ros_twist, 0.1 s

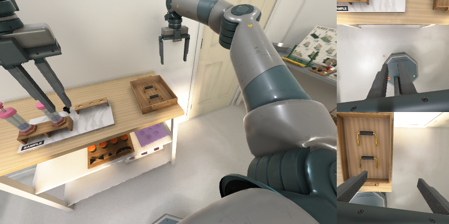R 758 -463 1135, 0 0 -100, -24 -97 0, 128. L 487 63 1239, 0 0 -100, 3 -100 0, 24. Base. Camera 127 -46 1461, 61 -37 -71, -52 -86 0

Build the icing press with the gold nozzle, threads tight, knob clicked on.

right_twist: {linear: {x: 0.000, y: 0.000, z: 0.000}, angular: {x: 0.00, y: 0.00, z: 0.00}}
right_gripper: {position: 0.128}
left_twist: {linear: {x: 0.000, y: 0.000, z: 0.000}, angular: {x: 0.00, y: 0.00, z: 0.00}}
left_gripper: {position: 0.024}
cmd_vel: {linear: {x: -0.287, y: 0.044}, angular: {z: -0.20}}
